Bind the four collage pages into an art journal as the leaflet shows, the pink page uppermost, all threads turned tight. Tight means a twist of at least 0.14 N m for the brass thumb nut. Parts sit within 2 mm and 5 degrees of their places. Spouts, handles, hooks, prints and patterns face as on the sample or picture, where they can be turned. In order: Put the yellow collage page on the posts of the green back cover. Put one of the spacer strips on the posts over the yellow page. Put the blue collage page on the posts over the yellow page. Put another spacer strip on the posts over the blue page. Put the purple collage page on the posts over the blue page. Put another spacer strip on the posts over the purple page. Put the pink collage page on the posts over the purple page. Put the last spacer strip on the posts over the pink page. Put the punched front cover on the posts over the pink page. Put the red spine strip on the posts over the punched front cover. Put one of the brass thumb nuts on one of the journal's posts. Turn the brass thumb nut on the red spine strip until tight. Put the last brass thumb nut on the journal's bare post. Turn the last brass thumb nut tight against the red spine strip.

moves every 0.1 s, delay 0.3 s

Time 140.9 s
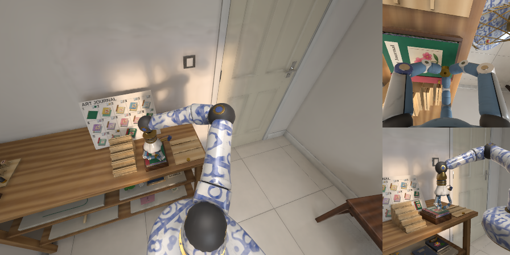C545 R450674370500600500498500400016t500481631i513507631m488507632e526586354

R481498496500463500500
R485499498500471500500
R490500499500480500500
R495499499500490501500
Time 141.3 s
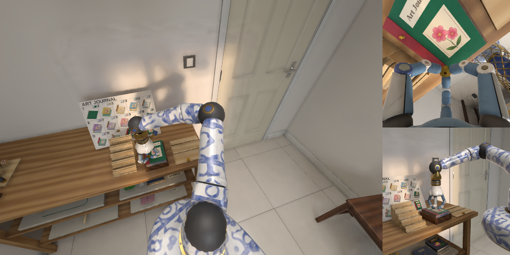C545 R441673369500600500559500419016t500481631i513507631m488507631e517586355

hold
hold
R500500500500500500500m506499497
hold
